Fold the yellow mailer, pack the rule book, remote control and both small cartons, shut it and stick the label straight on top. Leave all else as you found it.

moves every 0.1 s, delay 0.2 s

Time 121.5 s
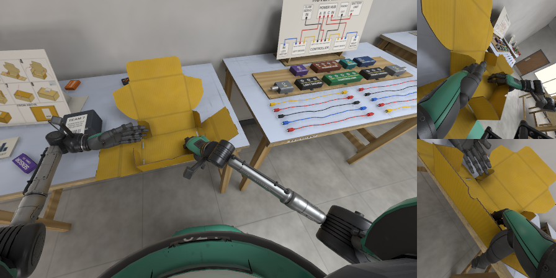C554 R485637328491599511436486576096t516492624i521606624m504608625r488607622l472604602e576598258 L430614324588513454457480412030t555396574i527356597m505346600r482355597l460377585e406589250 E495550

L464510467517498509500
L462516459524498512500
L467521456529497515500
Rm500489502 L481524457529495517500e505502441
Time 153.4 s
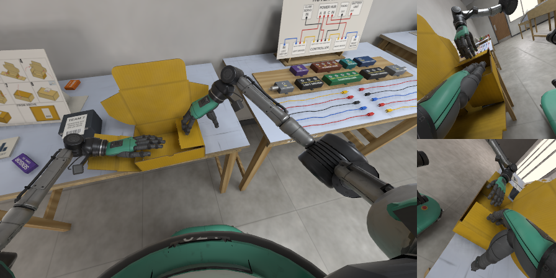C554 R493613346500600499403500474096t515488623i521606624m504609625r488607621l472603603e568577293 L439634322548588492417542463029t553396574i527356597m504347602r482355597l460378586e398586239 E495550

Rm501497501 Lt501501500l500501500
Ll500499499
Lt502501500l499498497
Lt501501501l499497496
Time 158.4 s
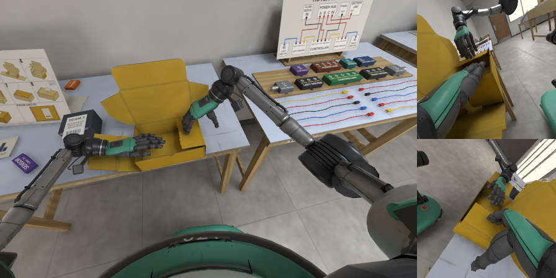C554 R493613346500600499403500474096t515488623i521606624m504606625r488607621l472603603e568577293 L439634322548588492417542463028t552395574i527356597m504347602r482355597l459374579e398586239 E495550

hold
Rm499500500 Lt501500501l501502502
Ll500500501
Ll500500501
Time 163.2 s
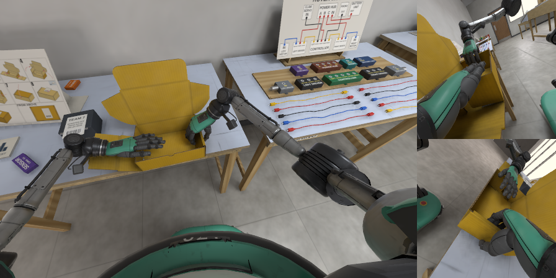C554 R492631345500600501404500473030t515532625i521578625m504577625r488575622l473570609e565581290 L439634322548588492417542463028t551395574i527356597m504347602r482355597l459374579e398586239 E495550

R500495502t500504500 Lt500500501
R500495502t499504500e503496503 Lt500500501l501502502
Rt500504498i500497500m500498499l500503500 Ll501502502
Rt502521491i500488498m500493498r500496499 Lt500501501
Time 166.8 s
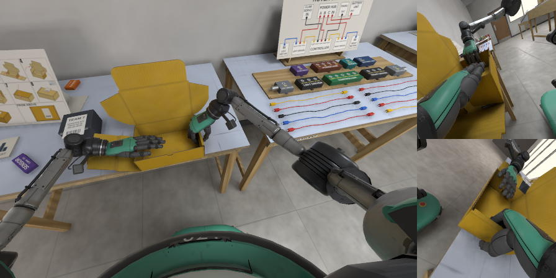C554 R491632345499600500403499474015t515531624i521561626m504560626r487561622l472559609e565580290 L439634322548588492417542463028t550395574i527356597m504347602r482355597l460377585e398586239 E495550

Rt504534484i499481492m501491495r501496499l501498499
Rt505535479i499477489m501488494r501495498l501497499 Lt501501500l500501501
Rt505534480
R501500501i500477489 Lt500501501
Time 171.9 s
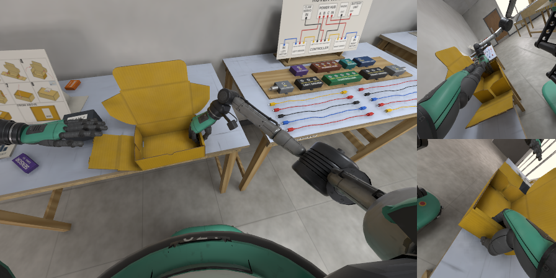C554 R492632346499600500404499474003t516540622i519558624m504559624r488559620l473559609e565581290 L402605316544590504415544472029t555396574i527356597m504347602r482355597l460376585e383571233 E495550

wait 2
Lt510508504i499505505m500502502r500501501
Lt522530519i497514515m500512512r501506506l501500500
Lt515560536i495528522m500525517r502512511l504505507
Lt482582544i496529520m500534517r504527519l507510511
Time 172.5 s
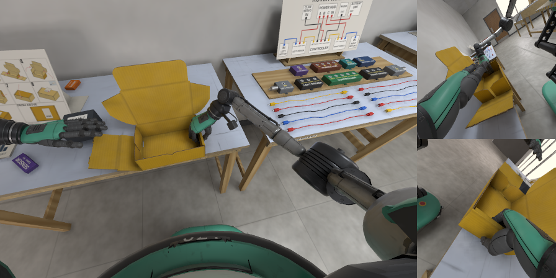C554 R492632346499600500404499474003t516540622i519558624m504559624r488559620l473559609e565581290 L402605317544590504415544472032t562401577i526360600m504348603r482356598l460376585e383571233 E495550

Lt445584530i498519511m499528511r504526517l510516514
Lt446556512i499509504m499519506r503521511
Lt470526500m500511502r501512505
Lt489511497l502503502
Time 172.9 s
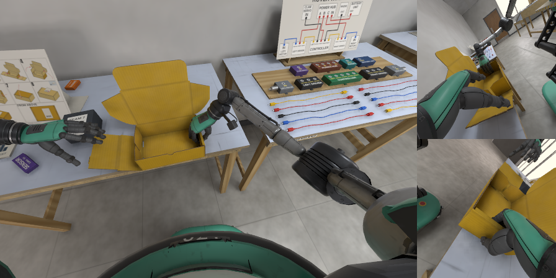C554 R492632346499600500404499474003t516540622i519558624m504559624r488559620l473559609e565581290 L402605317544590504415544472091t538494626i522390623m504385624r487384619l469390598e383571233 E495550

L496501502500499502500t494505498
L481497501499491513500r500501500l501501501
L464496500499486522500
L451508498501493517500
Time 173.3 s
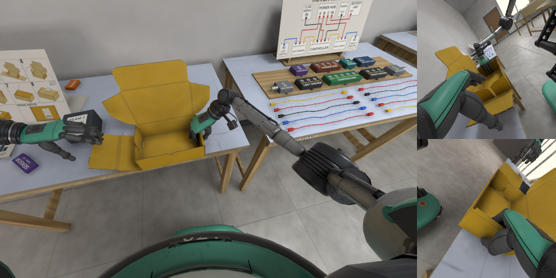C554 R492632346499600500404499474003t516540622i519558624m504559624r488559620l473559609e565581290 L401605317542591505414541470096t517512623i521394624m504394625r487393622l472395602e383570233 E495550

L447526498502504506500
L457540499502509497500
L474545501502510494500
L495542504502509494500
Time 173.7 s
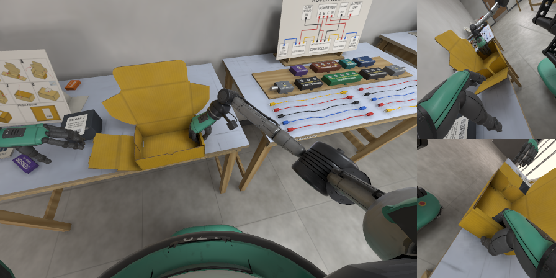C554 R492632346499600500404499474003t516540622i519558624m505559624r488559620l473559609e565581291 L381610315524597509410526466096t515512623i521394624m504394625r487393622l472396602e380565230 E495550

L512533508501506496500
L526513511500503498500
L533492512
L534474511499500504500e493496481
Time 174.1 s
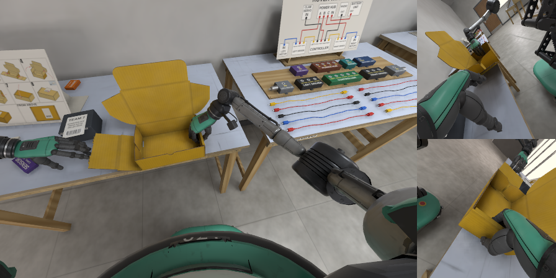C554 R492632346499600500404499474003t516540622i519558624m505559624r488559620l473559609e565581290 L380625317532594509409533476096t515512623i521394624m504394625r487393622l472396602e385570243 E495550

L532466510498500509500
L534467511497500512500
L538472513496500513500
L541478514496500512500
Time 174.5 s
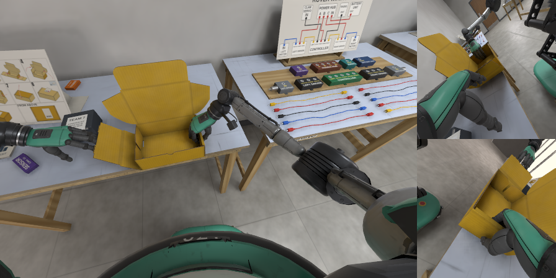C554 R492633346499600500403499474003t516540622i519558624m505558624r488559620l473559609e565581290 L394614320524597507406525476096t515512623i521394624m504394625r487393622l472396602e383570237 E495550

L543482514497500511500m500499500
L542488513498500509500
L540493513498500507500
L537500513498500505500
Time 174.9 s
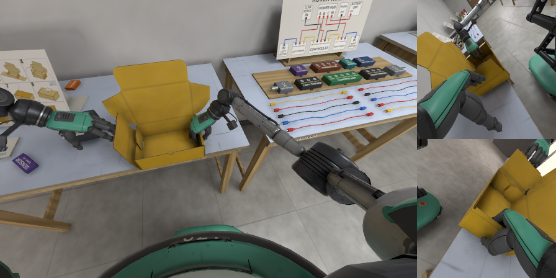C554 R492633346499600500404499474003t516540622i519558624m505558624r488559620l473559609e565581290 L411605324506600501403506475096t515512623i521394624m504394625r487393622l472396602e382567238 E495550

L534506512m499498500
L529512510
L523518508
L516522506i500498499
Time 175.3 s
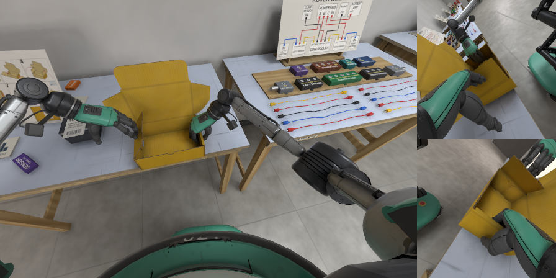C554 R492633346499600500403499474003t516540622i519558624m505558624r488559620l473559609e565581290 L425605329499600499403499475096t515512623i521396625m504395626r487393622l472396602e385570245 E495550

L510523504500500500500m500495500
L504516503m500495500
Li500498499
hold
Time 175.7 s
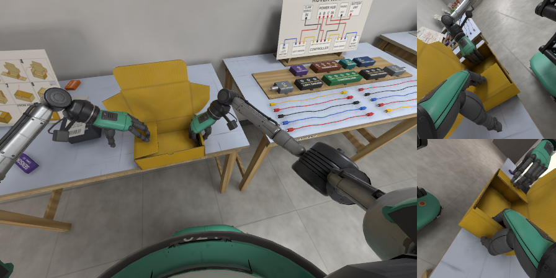C554 R492633346499600500403499474003t516540622i519558624m505559624r488559620l473559609e565581290 L432613330500600500403500475096t515512623i521397625m503393626r487393622l472396602e388574247 E495550

hold
hold
Lm501500499
hold
hold
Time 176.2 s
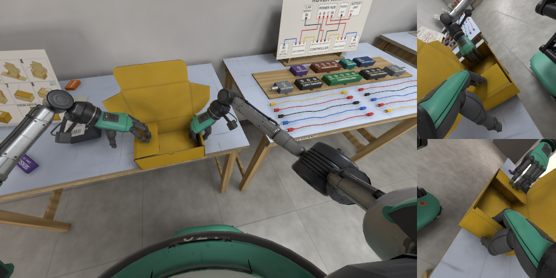C554 R492633346499600500404499474003t516540622i519558624m505559624r488559620l473559609e565581290 L432614330500600500403500475096t515512623i521399626m504392626r487393622l472396602e389574247 E495550

Lm501501500
Li500495498
Li500494498m500502501
Li500493498
Li500496499m500502501
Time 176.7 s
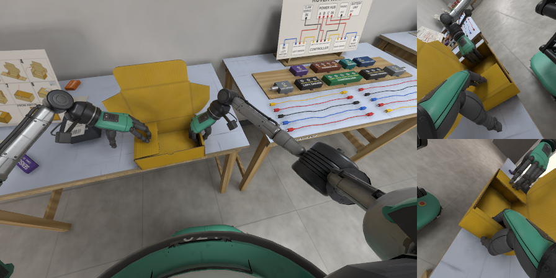C554 R492633346499600500404499474003t516540622i519558624m505559624r488559620l473559609e565581290 L432614330500600500403500475096t515512623i521398625m504392624r487393622l472396602e389574247 E495550

Lm500503501
L500502502t500491502i500504502m500505501r500503500l500502501
L502504502t500486501i500509501m500510500r500509500l500506503
L503506502t500484501i500511501m500512500r500511500l500508504
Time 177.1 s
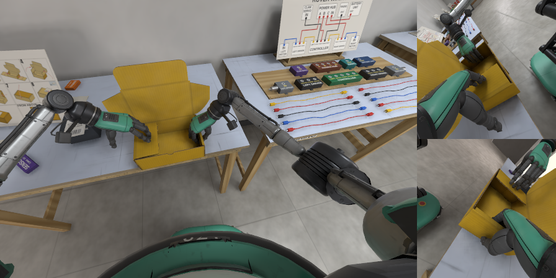C554 R492633346498600500404499474003t516540622i519558624m505559624r488559620l473559609e565581290 L432614330500600500403500475096t515512623i521394624m504393625r487393622l472396602e389574247 E495550

L503508502t500488500i500512500m500512500r500511500
L503508503t500488500i500512500m500512500r500511500l500505502
L503508503t500488500i500512500m500512500r500511500l501508503
L502508503t500495500i500512500m500512500r500511500l501512502
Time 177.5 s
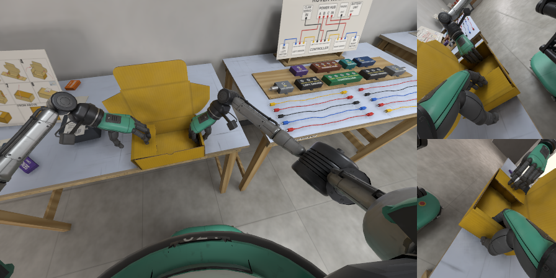C554 R492633346498600500404499474003t516540622i519558624m505559624r488559620l473559609e565581290 L433615330500600500403500475072t515494624i521409625m504405625r487407622l472404607e389575247 E495550

L501508502t500497500i500511500m500512500r500511500
L500508502t500498500i500505500m500512500r500505500l500505500
L499508502i500505500m500505500r500504500l499505500
L499508502t500498500i500505500m501505500
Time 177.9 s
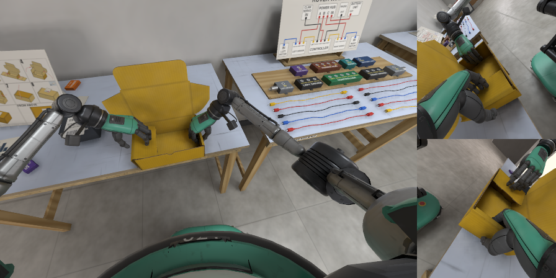C554 R491633346498600500404498474003t516540622i519558624m505559624r488559620l473559609e565581290 L435617331501600500403501475053t515485624i521418626m503416625r487421622l473417609e390576248 E495550

L500508502t500498500m501505500l500503500
L501508502m500505500
L501507502i500501500m500501500
L501507503t500492499i500504500m500502500r500503500l500504500
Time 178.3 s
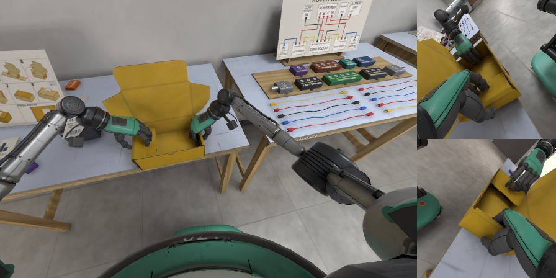C554 R491633346498600500404499474003t516540622i519558624m505559624r488559620l473559609e565581290 L435619331500600500403500475047t515483624i521423626m504420625r487423622l472421609e391576248 E495550

L501508503t500493499
L501508503t500502500i501500500m500503500r500499500l500499500
L500508502i500499500
L500508502t500505501i500498500m500501500
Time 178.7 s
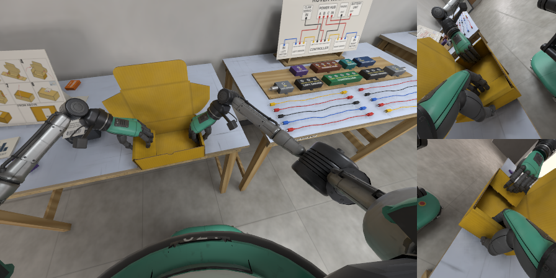C554 R492633346499600500403499474003t516540622i519558624m505558624r488559620l473559609e565581290 L436621331500600500403500475039t515478624i521425626m504422625r487426622l472424609e392577248 E495550

L499508502t500502500
L499509502
L499509502
L499508502
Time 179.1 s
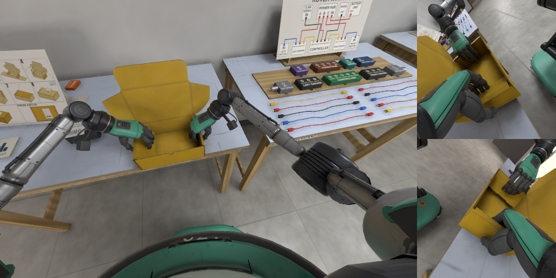C554 R492633346498600500404499474003t516540622i519558624m505559624r488559620l473559609e565581290 L436624331500600500403500475044t515483624i521424625m504423625r487423622l472421609e392578248 E495550

hold
L500503502
hold
hold
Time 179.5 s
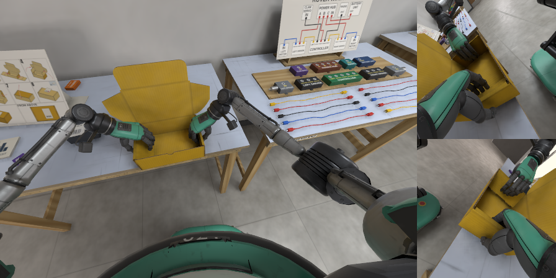C554 R492633346498600500404499474003t516540622i519558624m505559624r488559620l473559609e565581290 L436626331500600500403500475045t515483624i521423625m504423625r487423622l472421609e393579248 E495550

L499505502t500497500r500504500l500504500
L498508502t500495500r500506500l500505500
L497511501r500506500l500505500
L495511501t500496500r500500499l500505500
L495511500t500497500m500499500l500505500
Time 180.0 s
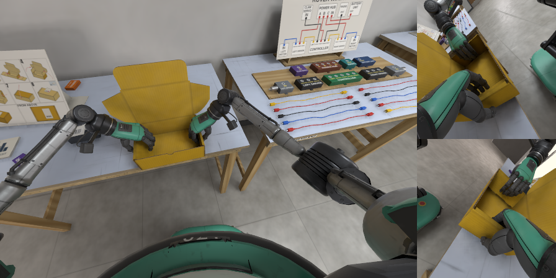C554 R491633346498600500404499474003t516540622i519558624m505559624r488559620l473559609e565581290 L436627331500600500403500475042t515481624i521423625m504423625r487426622l472425609e393579248 E495550

L495510500t500497500r500499500l500505500
L495508500t500497500r500500501l500505500
L495506501t500497500l501500500
L495503501t500497500
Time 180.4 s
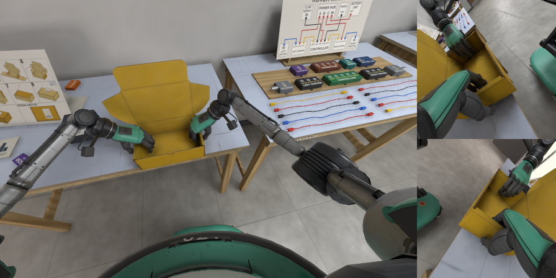C554 R491633346498600500404499474003t516540622i519558624m505559624r488559620l473559609e565581290 L435631331500600500403500475038t515476624i521423625m504423625r487426621l472431609e393579247 E495550

L496502501t500497500r500500499
L496500501t500497500
L496499501t500497500l500501500
L496498501t500497500i500501500r500501500l500501500
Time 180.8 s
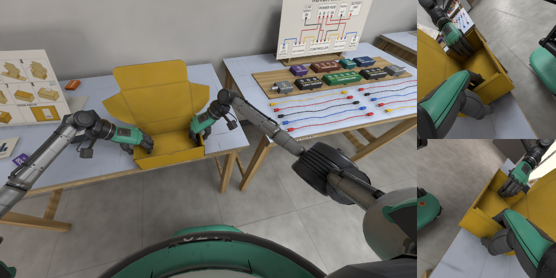C554 R491633346498600500404498474003t516540622i519558624m505559624r488559620l473559609e565581290 L433632330500600500403500475035t515473624i521423626m504422625r487424622l473429609e393579246 E495550

L497497502i500501500r501500500l500501500
L498496502t499498500l500501500
L498496502t499498500m500501500r500501500l500501500
hold
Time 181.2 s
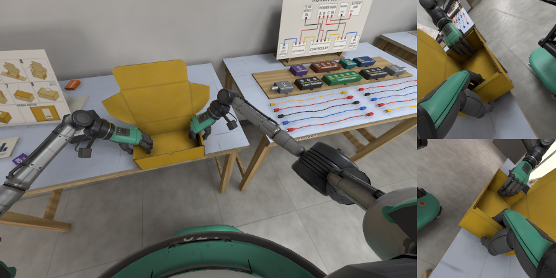C554 R491633346498600500404498474003t516541622i519558624m505559624r488559620l473559609e565581290 L433631330500600500403500475033t516469624i521422626m504421625r487423622l472428609e393579246 E495550

L499499502t500498500
Lt500498500
Lt500498500
Lt500498500
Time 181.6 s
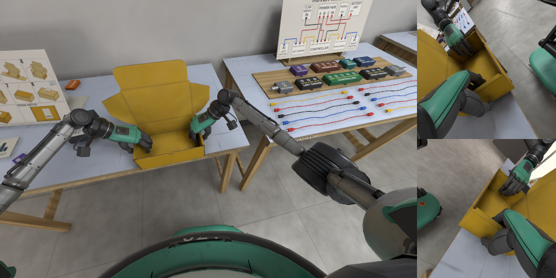C554 R491633346498600500404499474003t516540622i519558624m505559624r488559620l473559609e565581290 L433630330500600500403500475030t515467624i521422626m504422625r487423622l472428609e392579246 E495550

Lt500498500
Lt500498500
Lt500498500
Lt500498500
Lt500498500
Lt500498500
Lt500499500
Lt500496498i500504499m500502499l500498500
L500501502t500498499i500502500m500501500l500499500
L501501502500499500500t500501500i500499500m500500501r500501500l500501500
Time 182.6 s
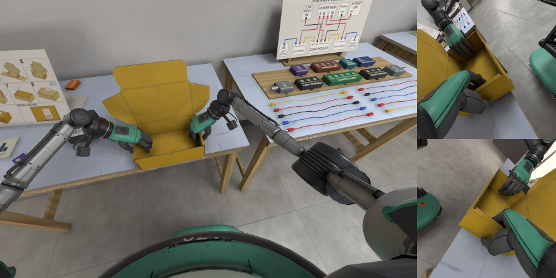C554 R491633346498600500404499474003t516541622i519558624m505559624r488559620l473559609e565581290 L433630330500600500403500475026t515462624i521422626m504422625r487423622l472428609e392579246 E495550

L501503502i500499500m500499500r500501500l500502500
L501505502r500500499l500502500
L501507502t500499500r500501500
L501508502t500502500i500502500m500502500
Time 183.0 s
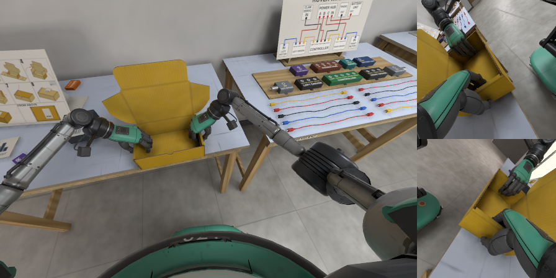C554 R491633346498600500403499474003t516541622i519558624m505559624r488559620l473559609e565581290 L433630330500600500403500474027t515463624i521422625m504421626r487423622l472428609e392579246 E495550

Li500507500m500508500r500500501l501500500
L500504502t500499499i500502500m500502500l500497500
Lt501491498i500502500m500499500r500502499
L499502501500500500500t502486495i500503499m500500499
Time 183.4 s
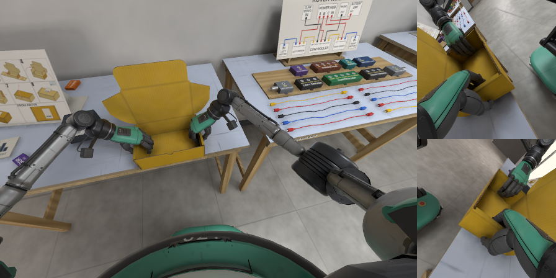C554 R491633346498600500403499474003t516541622i519558624m504559624r488559620l473559609e565581290 L434632331500600500403500474027t515466625i521424625m504423625r487423622l472428609e393579246 E495550

Li500505499
Lt501486495i500507499m500503499
Lt503475489i499514498m501507499r500504500l500501500
L500501502t506462478i499523494m501512497r501506499l500502500
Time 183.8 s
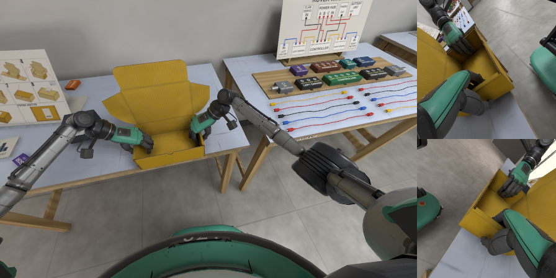C554 R491633346498600500403499474003t516540622i519558624m504559624r488559620l473559609e565581290 L433632331500600501403500474025t515463624i521423625m504422625r487423621l472425609e393579246 E495550

L499500501t506461477r501506499
L498499501r501506499
L500497501t506464479i499519495m500508498r500505499l500501500
L502496502m500506499r500505500l500502500
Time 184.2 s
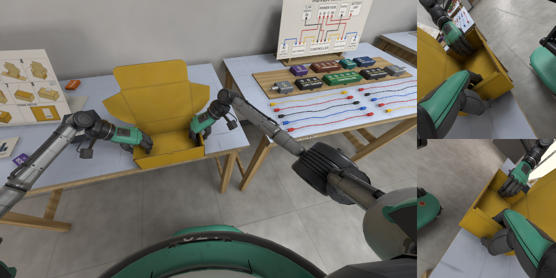C554 R492633346499600500403499474003t516540622i519558624m505558624r488559620l473558609e565581290 L433632330500600500403500474017t515459622i521428624m504427624r488427621l472427609e393579246 E495550

L504495503t505470482i500515496m500504499l500502500
L505495503i500516495m500505499r500503500l500503500
L505495503r500504499
Ll500501500
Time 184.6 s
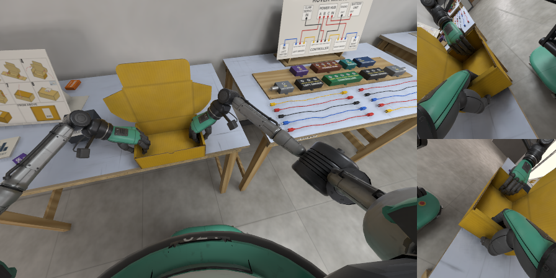C554 R492633346499600500403499474003t516540622i519558624m505558624r488559620l473558609e565581290 L432631330500600500403500474004t515452620i520434624m504432623r488432621l472428609e392579246 E495550

L504498503l500499500
Lm500505498
hold
Ll500501500
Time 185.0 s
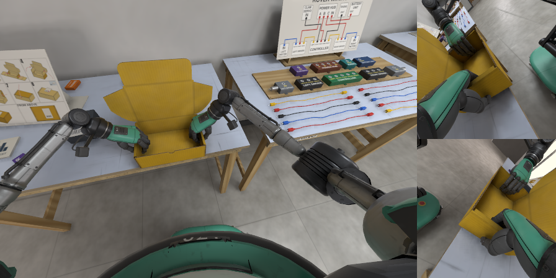C554 R492633346499600500403499474003t516540622i519558624m505558624r488559620l473558609e565581290 L432629330499600500403499474004t515453621i520435624m504433623r488433621l472429609e392578246 E495550

Lt505470482
L504505502i500515495
L504512502l500499500
L504512502r500504499
L504508502r500503499
L505507502l500501500
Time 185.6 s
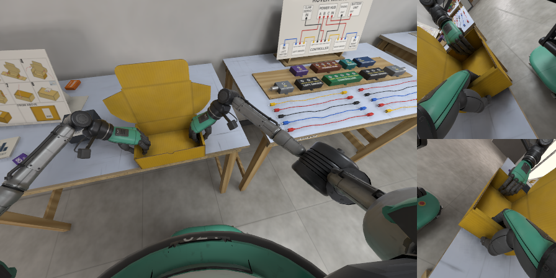C554 R492633346499600500403499474003t516540622i519558624m505558624r488559620l473558609e565581290 L432632330499600500403499474004t515453621i521435624m504433623r488433621l473430609e393579246 E495550

L504509502m500505498
L504510502t506467478m500504499r500503500
L504512502
R501513499499500499500 Lr500502500l500499500
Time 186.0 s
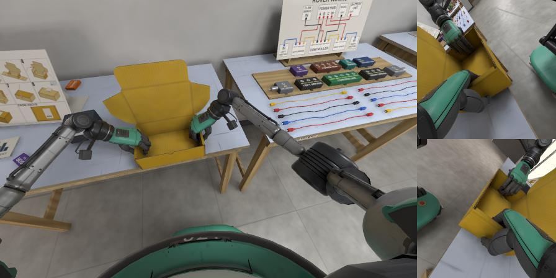C554 R492633346499600501403499474003t515540622i519558624m504558624r488559620l473558609e565581291 L432633331500600501403500474003t515453621i521435624m504434623r488433620l473430609e393579246 E495550

L505512502r500501500
hold
hold
L506500502t504474484i499512496m500503499l500501500
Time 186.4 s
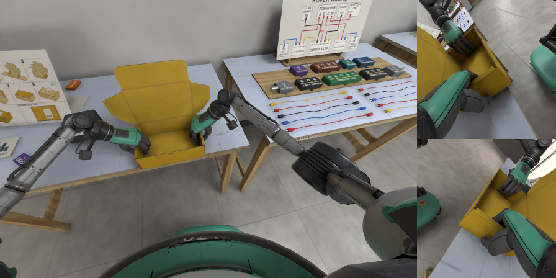C554 R492633347499600501403499474003t515540622i518558624m504558624r488559620l472558609e565581291 L432633331500600501403501474003t516452621i521435624m504433623r488433621l473429609e393580246 E495550

L506490503t501489495i500505499m500501500r500501500
L507491503t501500500i501500500m500500499r500499500l500499500
R501513499 L507497503t501500500i500499500m500499500l500498500
L505504502t500499499i500497500m500497500r500497500l500497500
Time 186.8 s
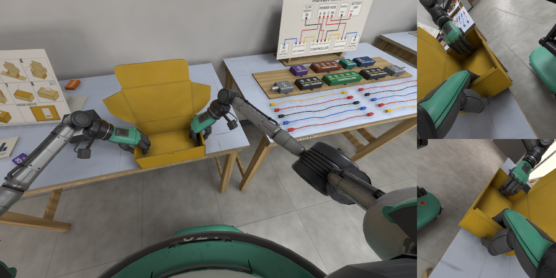C554 R492632346499600500404499474003t515540622i519558624m504558624r488559620l473558609e566580290 L432631330500600500403500474005t515455622i521435624m504433623r488433621l473430609e393579246 E495550

L503505503t501497498i500496500m500497500r500497500l500497500
L502504502m500498500
Lt501495497i500501500m500500501r500501500l499500500
Lt501494497i500503500m500502500r500503500l500502500
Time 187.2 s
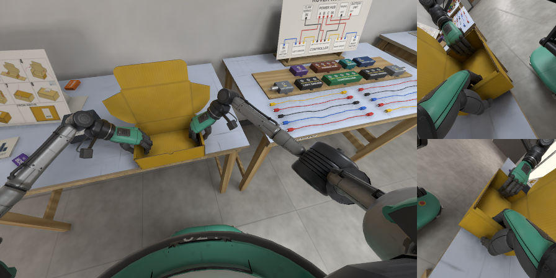C554 R492633346499600501404499474003t515540622i519558624m504558624r488559620l473558609e565580290 L433632331500600500403500474015t515461623i521431624m504431623r488429621l473426609e393579246 E495550

Lt502493497i500504500m500504500r500503500l500503500
Lt501505501i500498502m500499502
Lt501507502i500500502m500501502r500504500l500505500
L500500502i500502501m500502502r500504500l500505500
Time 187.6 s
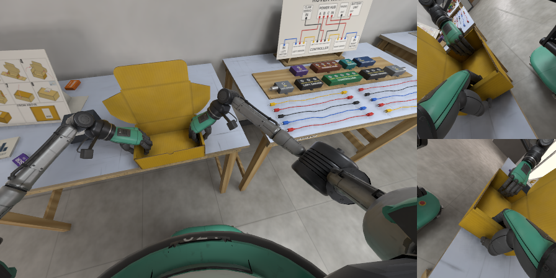C554 R492633346499600501404499474003t515540622i519558624m504558624r488559620l473558609e565580290 L433632330500600500403500474012t514461622i521434624m504433623r488432621l473428609e393580246 E495550

Lt500504501i500506500m500504500r500504500l500505500
L499501502i500506500m500505500r500504500l500505500
Li500506500m500506500r500504500l500505500
Li500506500m500505500r500504500l500506500
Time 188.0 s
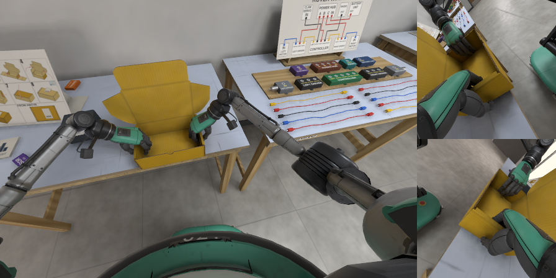C554 R492633346499600501404499474003t515540622i519558624m504558624r488559620l473558609e565580290 L433632331500600500403500474017t515468624i521437626m504435625r488437621l473434609e393580246 E495550

Li500506500m500505500r500505500l500506500
Li500501499m500506500r500499500l500506500
Lm500506500r500499500l500506500
Lt500495499i500506499m500501499r500501500l500502499
